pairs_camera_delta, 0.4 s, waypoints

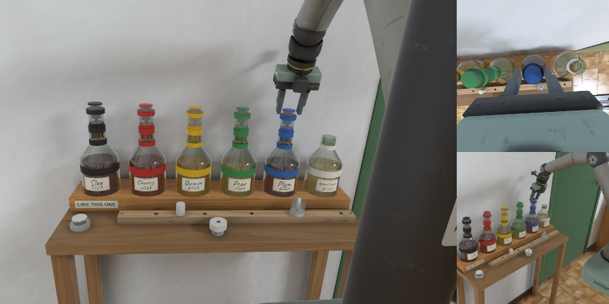R 167 -118 914, -9 76 65, 99 2 11, 47. Base. Camera 1228, 6 -93 -35

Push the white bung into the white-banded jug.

position x=+1 y=-1 z=-6 rotation rx=-0.2 ry=-0.1 rz=+0.0 grip=-1 | base forward=+0 left=+0 turn_left=+0.0
